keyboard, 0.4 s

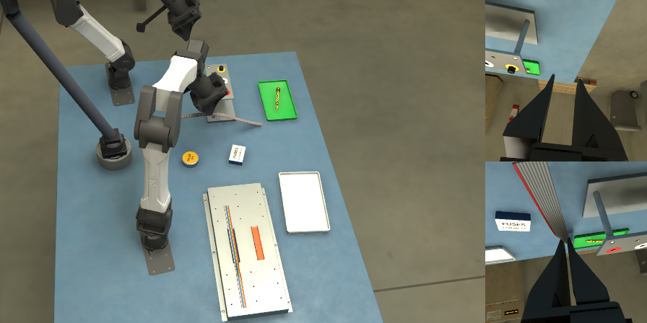R -13 1276 1157, 51 84 20, -31 -4 95, 5. L -97 1224 1427, 54 84 7, -13 0 99, 28. Camera 1384, 5 79 61, 100 -7 0

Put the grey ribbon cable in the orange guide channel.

R> a2 s9 k2 q1 j1 x1
